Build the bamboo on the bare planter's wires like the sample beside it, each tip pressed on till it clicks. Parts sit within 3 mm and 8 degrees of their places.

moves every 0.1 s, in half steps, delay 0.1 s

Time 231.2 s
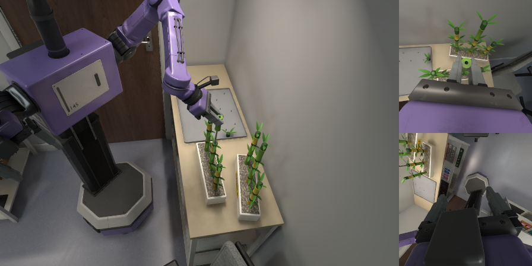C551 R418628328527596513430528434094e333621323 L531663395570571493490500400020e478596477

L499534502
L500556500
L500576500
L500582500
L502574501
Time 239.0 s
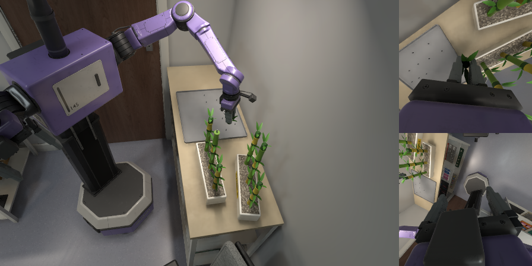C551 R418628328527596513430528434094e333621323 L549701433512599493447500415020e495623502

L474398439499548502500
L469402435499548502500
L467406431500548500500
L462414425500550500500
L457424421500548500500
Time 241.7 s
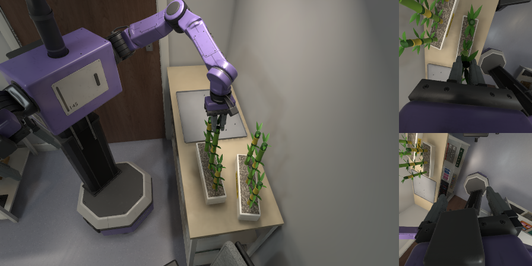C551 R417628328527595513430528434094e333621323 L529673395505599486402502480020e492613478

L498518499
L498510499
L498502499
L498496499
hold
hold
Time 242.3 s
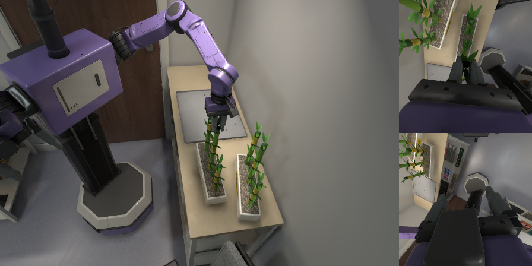C551 R418628328527596513430528434094e333621323 L530674395503599487402501480020e492613477

hold
L498494499497500500517
hold
L499498502500500500500
hold
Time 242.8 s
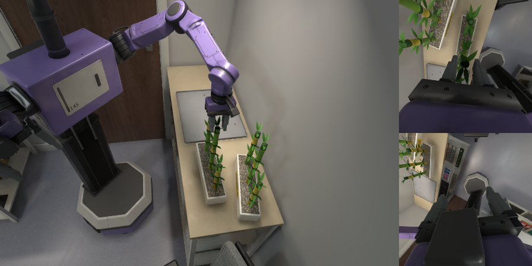C551 R418628328527596513430528434094e333621323 L529673394503599486402500480037e492613478

hold
hold
hold
hold
L500488500
L500472500
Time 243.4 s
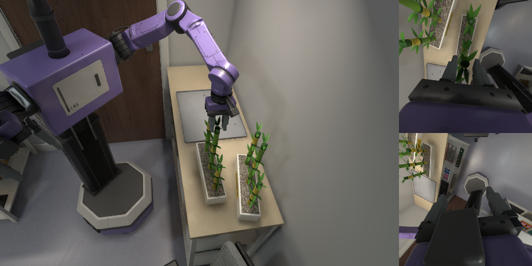C551 R418628328527596513430528434094e333621323 L529673395503599487402500480037e492613478

L500446500
L499426502
L491424508
L478436518500500500524
L457458540e482468549
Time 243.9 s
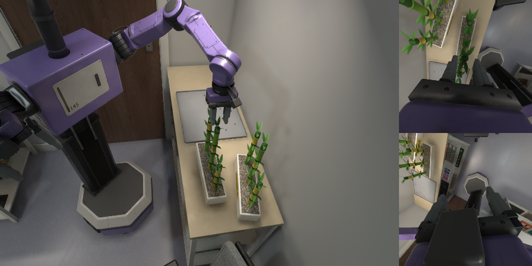C551 R418628328527596513430528434094e333621323 L529662395503599486402500480037e489609477

L437476558
L423486570
L422490571
L436492557
L455496538
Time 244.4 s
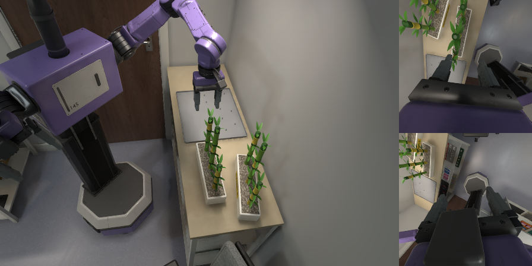C551 R418628328527596513430528434094e333621323 L517656406503599486402501480061e485604493

L475498519
hold
L499500502
hold
hold
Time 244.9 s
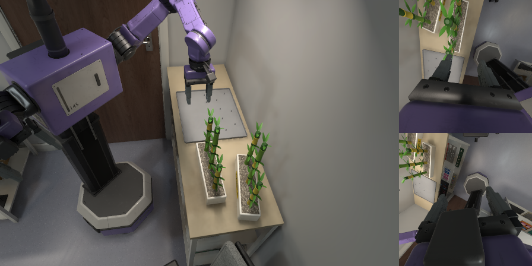C551 R418628327527596513430528434094e333621323 L511655411503599486402500480061e484603499

L500508497497498500460
L500518490496494499460
L502534481493484499460
L502546474490476497478
L502558468485466496500
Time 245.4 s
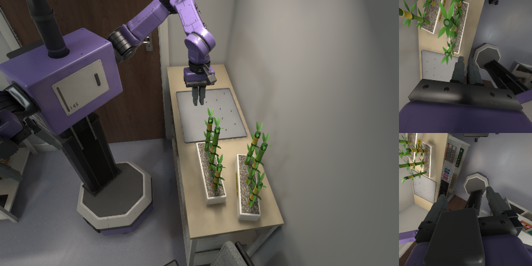C551 R418628328527596513430528434094e333621323 L511658410504599484403500477012e485604499

L499564466482462494500
L499568466482458491500
L500570464480458490500
L501574463481458488500
L502578461480458487500
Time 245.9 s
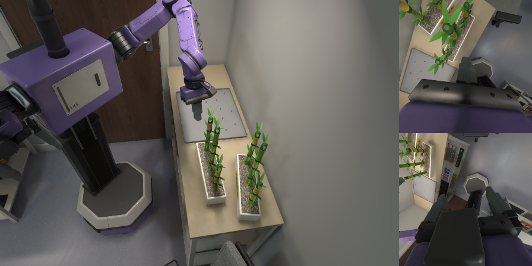C551 R418628328527596513430528434094e333621323 L511672403514596475413500451000e488608498

L505584461481458485500
L507588458481458482500
L509592459482458481500e505500425
L507594458483458479500
L509592462485458481500
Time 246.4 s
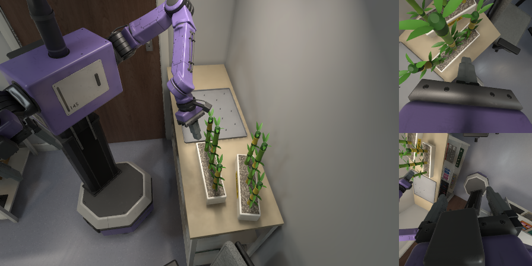C551 R418628328527596513430528434094e333621323 L512690394533589470433500426000e490610488

L508588463486458479500
L510584467488458480500
L510580470489456479500
L511580473490456480500
L510578475493456479500
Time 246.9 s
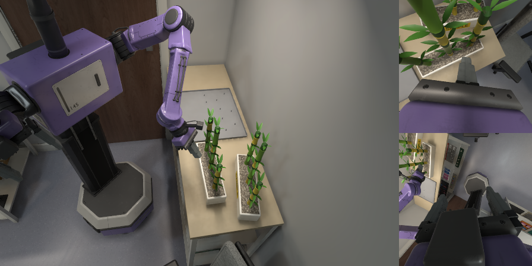C551 R418628328527596513430528434094e333621323 L514709386554580476459500409000e490614466

L508572476496460482500
L507564478497466485500
L503550482497474488500
L501534488497484490500
L501518496499492494500
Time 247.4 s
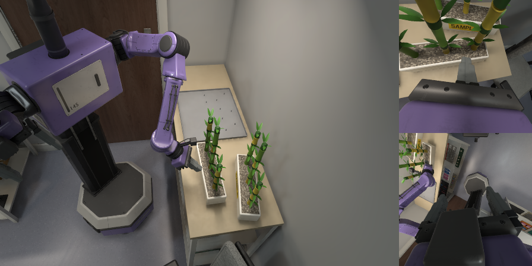C551 R418628327527596513430528434094e333621323 L516724381568572490486500401000e487626447

hold
hold
hold
hold
L508500499
L518500499
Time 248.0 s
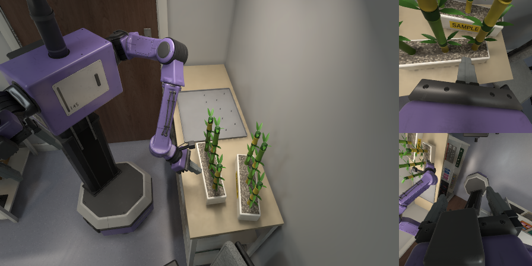C551 R418628328527596513430528434094e333621323 L516727380571570493489500401000e486629444

L530500498500498500500
L535500497
L532500497
L524500498
L518500499
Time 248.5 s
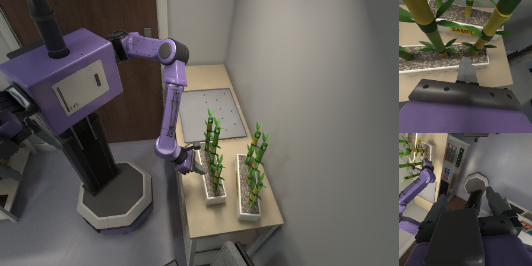C551 R418628328527596513430528434094e333621323 L522727380571570493490500400000e487630445

L514500498
L511500499
L508500499
hold
hold
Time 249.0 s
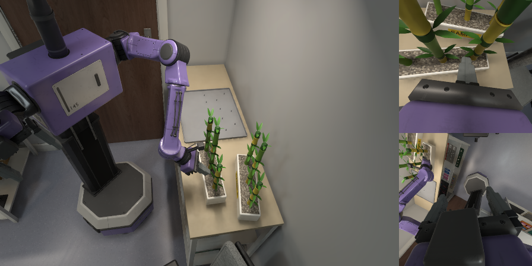C551 R418628328527596513430528434094e333621323 L525727379571571493490500400000e488631445

L502498501
hold
hold
L489500501
L475500503
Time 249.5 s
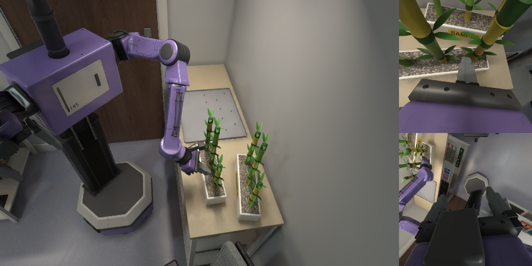C551 R418628328527596513430528434094e333621323 L525727380571570493490500400000e488631445

L453498512
L439496523500500500540
L429494549500500500540e491462508
L428492570500500500540e494454518
L429490584500500500520
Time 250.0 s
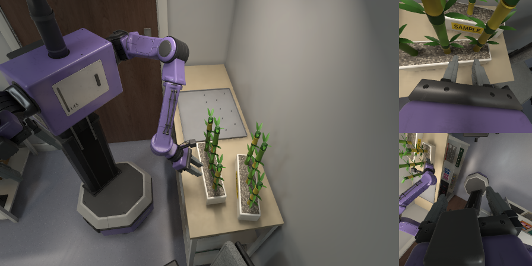C551 R418628327527596513430528434094e333621323 L516726383571570493490500401040e487627445

L435490581
L450492565
L466496544
L482498524
hold
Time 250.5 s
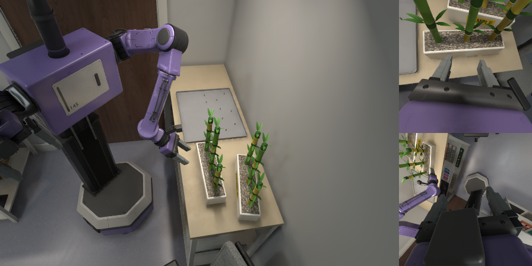C551 R418628328527596513430528434094e333621323 L503724398571570492489499401060e486620450

hold
hold
hold
hold
hold
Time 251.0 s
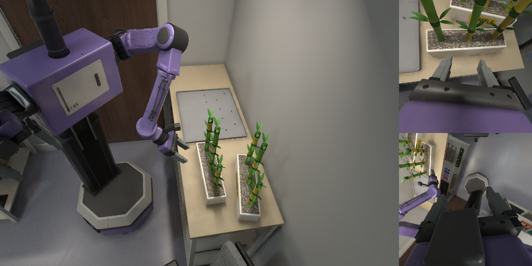C551 R418628328527596513430528434094e333621323 L502724400571570493490500401060e486619450

hold
hold
hold
hold
hold
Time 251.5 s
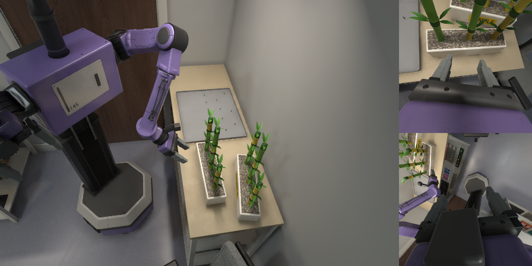C551 R418628328527596513430528434094e333621323 L502724400571570493490500401060e486619450

done
